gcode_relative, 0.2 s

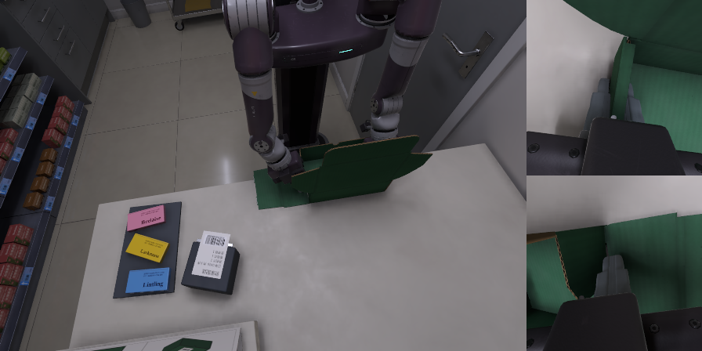R 498 -139 890, 27 41 -87, 2 -91 -42, 0. L 500 111 886, 52 0 -85, 0 -100 0, 13. Base. Camera 852 -238 1605, -50 -1 -87, 13 99 -9

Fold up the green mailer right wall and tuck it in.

T1 G91 G1 X-12.8 Y-23.8 Z8.1 A-0.6 B-2.1 C-0.6 S0.0
T2 G91 G1 X0.0 Y0.0 Z0.0 A0.0 B0.0 C0.0 S3.9
